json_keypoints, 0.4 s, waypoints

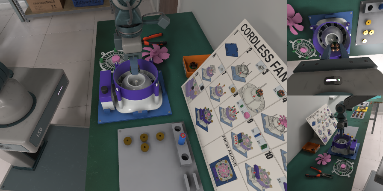R 513 86 147, 0 -1 -100, 22 -98 1, 30. Camera 605 -336 542, -10 61 -78, 99 10 -5
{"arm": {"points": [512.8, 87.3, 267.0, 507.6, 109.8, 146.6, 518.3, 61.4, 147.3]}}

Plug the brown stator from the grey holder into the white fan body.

{"arm": {"points": [511.5, 99.4, 223.3, 509.4, 108.1, 103.2, 513.8, 88.6, 103.4]}}
